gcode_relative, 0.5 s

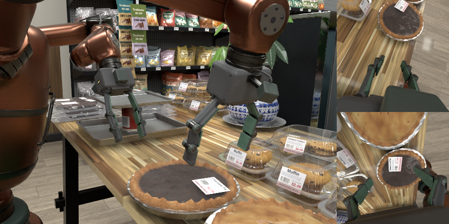R 449 -627 113, -3 28 -96, -100 -10 0, 131. L 388 -330 90, 5 -53 -85, -99 -10 0, 59. Camera 79 -1080 319, 48 85 -21, 87 -49 1

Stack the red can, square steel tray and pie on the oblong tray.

T1 G91 G1 X-14.6 Y-47.6 Z-27.0 A1.8 B0.2 C0.4 S135.0
T2 G91 G1 X0.1 Y-1.9 Z-1.4 A-0.5 B-0.2 C0.0 S59.2
